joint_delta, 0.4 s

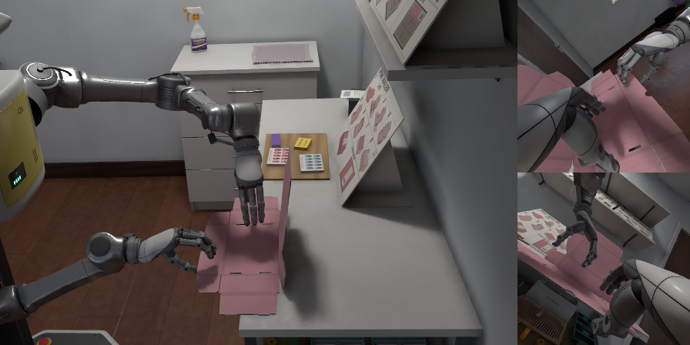R joints -12 -3 -31 112 -64 -27 55, 550 -74 817, 78 4 -63, 63 3 78, 55, tips 13 15 134, 24 86 136, 6 87 135, -11 87 131. L joints 63 44 -57 100 85 -61 -19, 654 63 871, 4 1 -100, -17 99 0, 91, tips 10 2 134, 25 -105 136, 6 -106 135, -11 -106 131. Torso joints 653. Base. Camera 786 -1175 1659, -7 87 -48, 100 5 -5

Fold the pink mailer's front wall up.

R500500500500500500500501t500500500m500500500r500500500 L508453492423515499448484t501494500i500505499m500507500r500506500 B500500500
